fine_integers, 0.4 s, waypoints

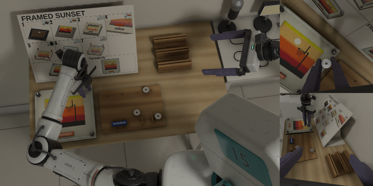R 531 -1 1066, 19 82 -54, 98 -22 0, 128. L 457 447 869, 0 -1 -100, 85 -53 0, 25. Base. Camera -64 210 2131, 38 2 -92, 5 -100 0
53079,-114,106594,-18237,-14579,-9930,12758,45740,44716,86928,27442,15178,-13,2476,0,0,0

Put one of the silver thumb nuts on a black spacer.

53064,-130,106598,-18239,-14580,-9930,12758,45449,55027,87218,19520,24640,52,1945,24,11,4
